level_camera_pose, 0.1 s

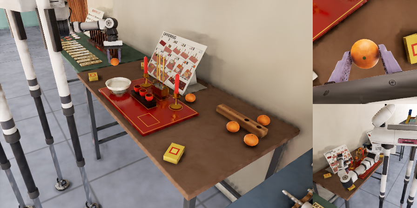R -259 505 1413, 5 97 -25, -98 0 -21, 52. Base. Camera 631, 0 50 87, 100 -1 0
R435626603505597475402500479052 B500500500

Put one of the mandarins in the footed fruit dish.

R440625590501597475400500494049
